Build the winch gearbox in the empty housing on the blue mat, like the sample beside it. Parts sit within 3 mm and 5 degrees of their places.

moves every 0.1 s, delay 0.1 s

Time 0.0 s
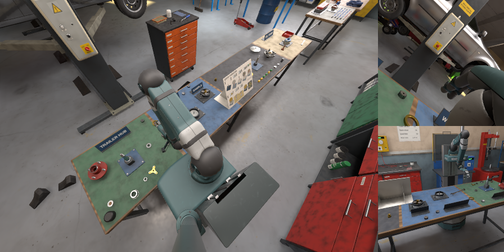C559 R449694356468588535447452570096t515488623i521606624m504606625e465578343

hold
Rm500498500
Ri498500500m500481499
Ri496500500m500456485
Ri495500500m501445462
Rm502459456
Ri498500500m502483469
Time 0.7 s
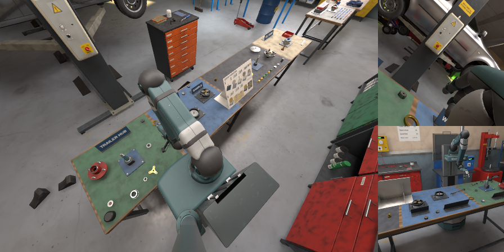C559 R449694356468588535447452570076t515488623i517605624m505552599e465578343

hold
Rm500499494
Rm500500496
R500497500m500500497
R500490500e500490500
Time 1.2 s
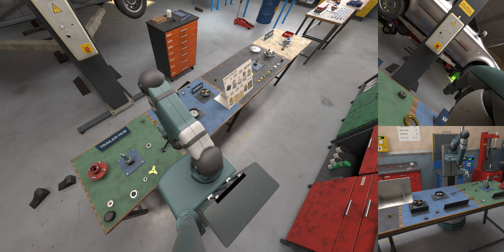C559 R449694356468588535447452570072t515488623i516605624m506544575e465578343

R500482500e500482500
R500477500e500477500
R500477500e500476500
R500480500e499481501
R500488500e499488502
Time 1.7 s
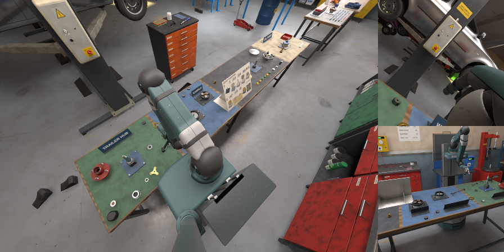C559 R449693356468588535447452570072t515488623i516605624m506544575e465578343

hold
R500499500
hold
hold
hold
